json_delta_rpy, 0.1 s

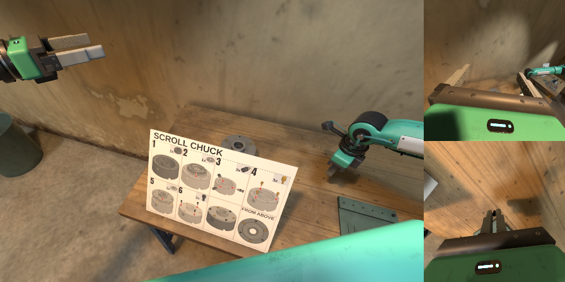R 404 -485 106, -1 1 -100, 52 -85 -1, 9. L 577 149 508, 44 -90 -7, -89 -44 14, 110. Base. Camera 130 -16 690, 63 -12 -76, -19 -98 0

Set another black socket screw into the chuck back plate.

{"right": {"position": {"x": 16.2, "y": 16.5, "z": 2.2}, "rotation": {"roll": -0.1, "pitch": -0.2, "yaw": 2.8}, "grip": 0.00}}
